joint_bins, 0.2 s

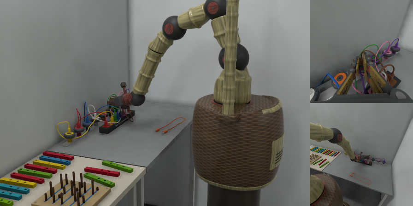R joints -1 21 83 51 -150 50 -13, 774 -94 92, 88 -37 -30, -39 -92 1, 11. Torso joints 291. Base. Camera -613 1675 734, 51 -82 -28, -85 -53 0

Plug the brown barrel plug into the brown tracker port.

128 131 128 126 128 129 129 3 128 128 128 128
